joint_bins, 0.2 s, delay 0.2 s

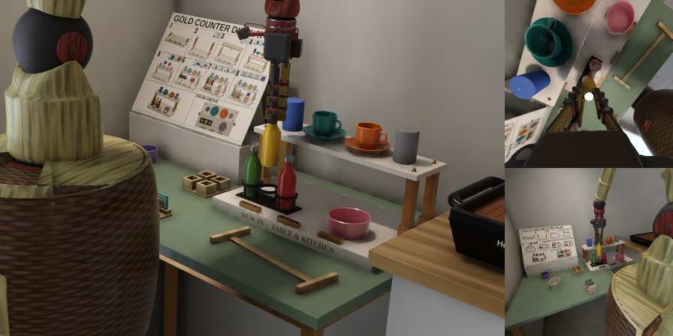R joints 20 9 33 94 1 44 55, 534 -180 209, -1 1 -100, -97 -25 0, 19. Torso joints 263. Base. Camera -961 -854 635, 85 41 -32, 45 -89 5

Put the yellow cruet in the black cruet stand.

128 128 128 128 128 127 128 27 128 128 128 128
